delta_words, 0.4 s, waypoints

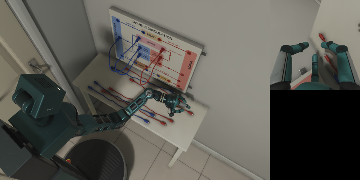R 286 1180 557, 80 60 -3, -50 70 51, 42, tips 0 -30 153, 25 15 153, -26 15 153. Base. Camera 1262, -2 87 50, 100 2 0

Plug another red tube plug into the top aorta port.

R left 3 down 22 away 8 tipnear 23 ccw 1 tipleft 3 open 1t500500500i500500500m500500500 B500500500
